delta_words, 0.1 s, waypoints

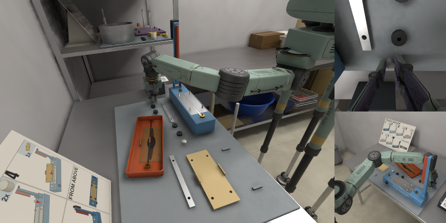R -106 446 812, -9 95 30, -96 0 -28, 17. Base. Camera 1281, -3 55 84, 100 6 0

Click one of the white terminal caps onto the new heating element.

R right 10 up 50 tipaway 0 close 17 B500500500
